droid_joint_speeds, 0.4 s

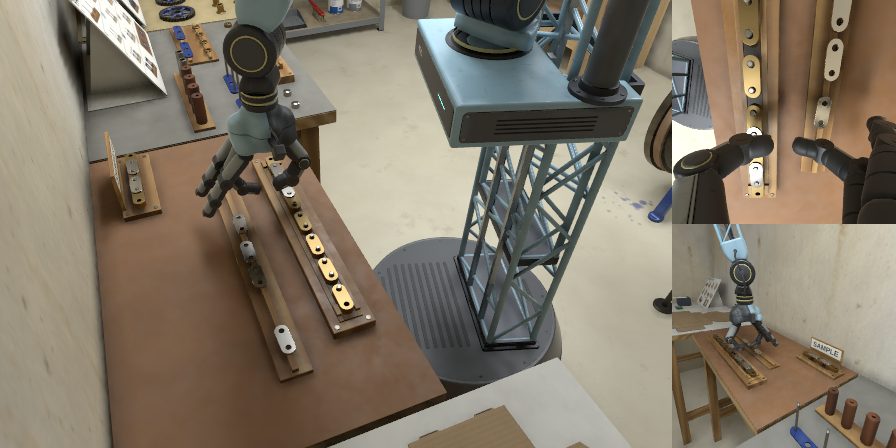R joints -40 31 -19 134 35 17 -27, 489 179 61, 3 1 -100, 96 29 4, 22, tips 0 -25 158, 30 111 168, 0 20 160, -30 113 167. Torso joints 537. Camera 404 949 672, -4 -74 -67, -100 6 -1

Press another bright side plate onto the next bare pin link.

[-0.16, 0.18, -0.12, -0.37, -0.08, 0.27, 0.28, 0.84, 0.000, 0.004, 0.000, 0.000, 0.020, -0.017, 0.000, -0.001, 0.002, 0.000, 0.016, -0.015, 0.000]
